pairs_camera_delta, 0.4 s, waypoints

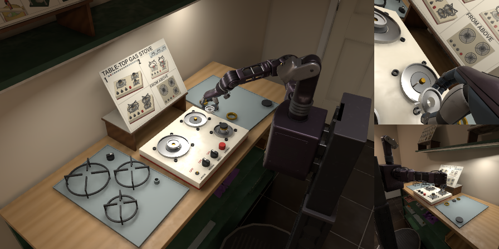R 111 -81 1592, 1 77 63, -96 -17 22, 41, tips 13 11 105, 20 65 105, 5 64 105, -8 35 48, -18 34 43. Base. Camera 1873, 0 -77 -64

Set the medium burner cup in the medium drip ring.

position x=-63 y=+9 z=-1 rotation rx=+0.3 ry=-15.7 rz=-12.4 grip=-15 thumb thumb_x=+1 thumb_y=+16 thumb_z=-2 index index_x=-1 index_y=-8 index_z=-1 middle middle_x=+0 middle_y=-8 middle_z=-2 ring ring_x=-1 ring_y=+1 ring_z=-1 little little_x=+0 little_y=+1 little_z=+0 | base forward=+0 left=+0 turn_left=+0.0
